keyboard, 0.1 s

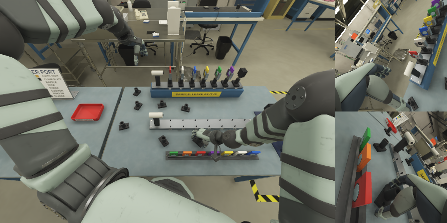R 169 582 227, 0 100 -1, -70 0 72, 62, tips 13 2 105, 20 78 106, 5 75 105, -9 33 55. L -131 290 535, 0 100 1, -34 1 -94, 81, tips 13 10 103, 18 -89 104, 3 -89 105, -11 -90 102. Base. Head 20 54. Camera 597, 0 81 59, 100 0 0

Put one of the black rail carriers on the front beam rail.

R> x4 thumb 0 -1 0 index 0 1 0
